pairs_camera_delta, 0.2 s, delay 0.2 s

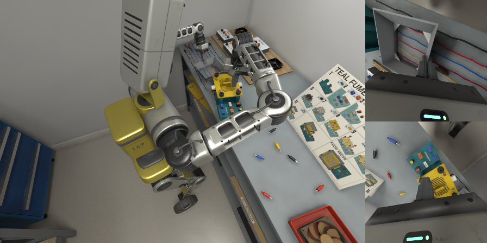R 243 -178 800, 11 55 83, -95 -18 24, 0. L 147 -398 1143, 28 81 53, -35 -43 84, 2. Base. Camera 1640, -10 -55 -83

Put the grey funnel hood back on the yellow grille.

L: position x=-3 y=-13 z=-20 rotation rx=+0.5 ry=-0.1 rz=+0.1 grip=-2 | base forward=+0 left=+0 turn_left=+0.0
